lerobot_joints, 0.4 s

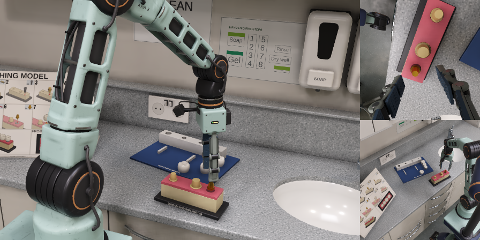R joints 12 13 -15 115 1 50 35, 408 -192 128, 3 -6 -100, 89 46 0, 60. Torso joints 355. Base. Camera -515 -394 639, 88 28 -37, 32 -95 4
{"j1.pos": 11.7, "j2.pos": 13.0, "j3.pos": -15.3, "j4.pos": 114.9, "j5.pos": 1.4, "j6.pos": 49.7, "j7.pos": 35.0, "grip.pos": 44, "t1.pos": 354.6, "forward.pos": 0.0, "left.pos": 0.0, "turn_left.pos": 0.0}

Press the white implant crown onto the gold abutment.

{"j1.pos": 11.1, "j2.pos": 19.8, "j3.pos": -6.5, "j4.pos": 105.9, "j5.pos": 1.3, "j6.pos": 52.3, "j7.pos": 8.7, "grip.pos": 44, "t1.pos": 354.5, "forward.pos": 0.0, "left.pos": -0.1, "turn_left.pos": 0.0}
